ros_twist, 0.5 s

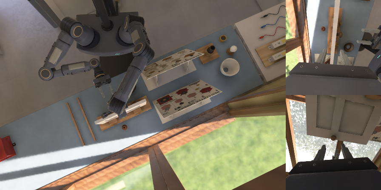R 493 1 242, 93 37 0, -36 90 -26, 50. L 607 98 352, 1 -2 -100, -93 -37 0, 44. Base. Camera 688 228 1520, -14 0 -99, 5 100 0

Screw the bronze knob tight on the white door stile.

finished: true
